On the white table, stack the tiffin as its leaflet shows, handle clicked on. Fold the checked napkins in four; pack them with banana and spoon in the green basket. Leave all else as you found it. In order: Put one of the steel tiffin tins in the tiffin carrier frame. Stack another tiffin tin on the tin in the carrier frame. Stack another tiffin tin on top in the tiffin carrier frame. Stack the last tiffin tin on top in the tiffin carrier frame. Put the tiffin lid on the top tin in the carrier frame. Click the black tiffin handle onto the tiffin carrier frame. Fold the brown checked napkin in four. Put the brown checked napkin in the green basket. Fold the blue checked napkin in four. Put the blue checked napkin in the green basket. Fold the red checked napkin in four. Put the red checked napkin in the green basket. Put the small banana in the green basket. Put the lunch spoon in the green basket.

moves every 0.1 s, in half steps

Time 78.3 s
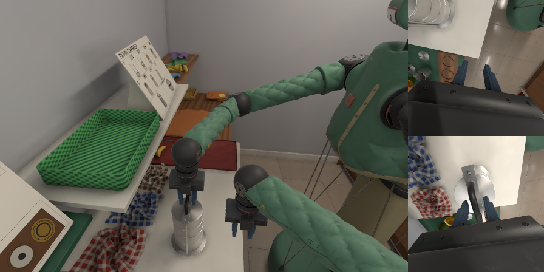C533 R487652380500600500600500492034e546608493 L530650348500600500599500488035e615586255

R503470502
R503454502
R502446504e496482481
R506448516500496500500 L502498504
R514458536500490500504
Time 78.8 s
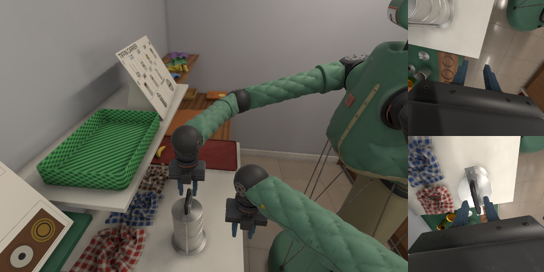C533 R488641381500600500600500494034e545604493 L530651348500600500599500488035e615586255

R519476567500480500500 L503498507
R525492590500472500507 L502498508
R528502604500468500500 L502498511
R527508609500466500503e511516590 L502498511
R522518605501464498500e516520586 L502500511500498500500
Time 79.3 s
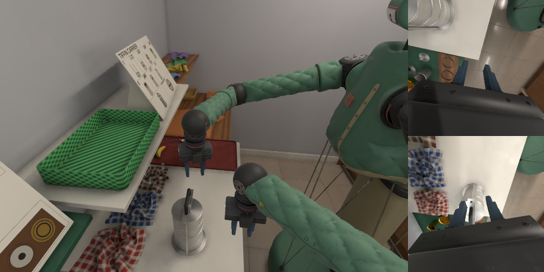C533 R494641405499600500598501520044e545605517 L530651350500600500599500488035e613587256

R517528599501464498500e517518580 L503502517500494500500
R510536587501464498500e518516569 L502508536500484500500e465518515
R503542577500464500500e519516557 L503510556500474500503e452530523
R495552574500464500500e519518550 L502514567500468500500e445538530
R491556569500464500500e518518541 L502514567500468500504
